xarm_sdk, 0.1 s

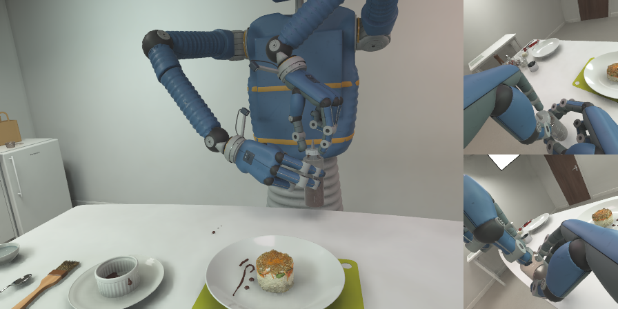R 593 92 136, -37 83 -43, 91 41 0, 51, tips 25 36 198, 41 112 199, 10 113 199, -18 69 90. L 589 100 219, 6 -3 -100, -44 -90 0, 21, tips 29 -42 198, 28 -106 200, 11 -72 103, -19 -68 92. Camera 1528 185 447, -91 -33 -25, -32 95 -7
right.set_servo_cartesian([593.0, 92.5, 135.6, 179.5, -64.7, 114.4])
right.set_gripper_position(279)
right.move_thumb(24.9, 35.9, 197.8)
right.move_index(41.3, 111.8, 199.5)
right.move_middle(10.5, 112.7, 199.0)
right.move_ring(-18.5, 69.0, 89.6)
left.set_servo_cartesian([588.6, 99.8, 219.4, 179.9, -3.7, -26.2])
left.set_gripper_position(114)
left.move_thumb(29.1, -42.3, 198.2)
left.move_index(28.0, -105.9, 199.9)
left.move_middle(11.2, -71.5, 103.4)
left.move_ring(-18.9, -68.1, 91.8)

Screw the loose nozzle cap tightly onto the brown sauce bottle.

right.set_servo_cartesian([593.5, 92.0, 136.9, 179.6, -64.8, 114.4])
right.set_gripper_position(197)
right.move_thumb(30.0, 65.9, 190.8)
right.move_index(40.3, 96.8, 196.4)
right.move_middle(10.9, 99.5, 194.8)
right.move_ring(-18.4, 69.0, 89.5)
left.set_servo_cartesian([589.3, 98.9, 218.2, 179.9, 0.1, -44.6])
left.set_gripper_position(32)
left.move_thumb(28.0, -48.5, 197.2)
left.move_index(28.8, -99.3, 198.6)
left.move_middle(11.2, -71.9, 102.3)
left.move_ring(-18.9, -68.6, 90.7)
